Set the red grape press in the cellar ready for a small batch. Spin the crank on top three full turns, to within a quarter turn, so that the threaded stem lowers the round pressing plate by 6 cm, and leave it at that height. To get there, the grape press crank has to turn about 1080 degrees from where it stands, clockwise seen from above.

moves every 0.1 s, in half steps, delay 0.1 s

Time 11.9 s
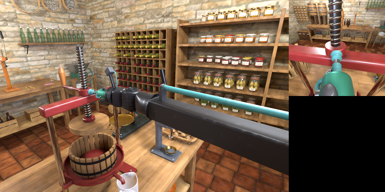C519 R443549404414498552551476583000e503550363

R489500483498540501500
R485500483498540501500
R483500485498538501500
R480500484498538501500
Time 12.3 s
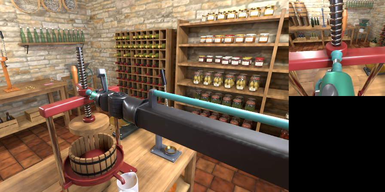C519 R442549402432498573572476566000e494550351

R480500487499540503500
R479500489499540503500
R481500493499536503500
R485500495499524503500
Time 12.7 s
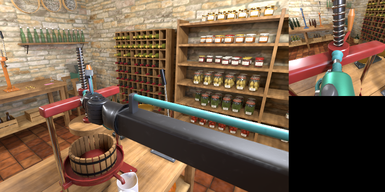C519 R439549401455498589587477544000e481550343

hold
R492500495
hold
R495500496500496500530
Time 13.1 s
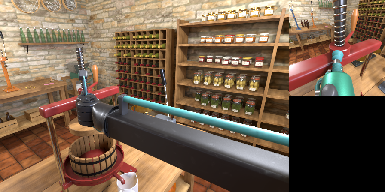C519 R438549401459498591589478539000e478550342

R504500491502482499500
R513500487502464499500
R524500490502450499500
R529498498502442499500
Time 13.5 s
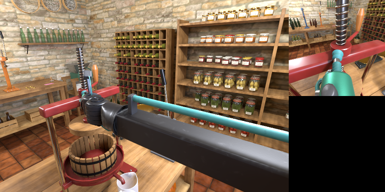C519 R440549399441498581579477557040e489550345

R527500514502438499500
R520502521500438500500
R516500525502438499500
R509498525502440499500
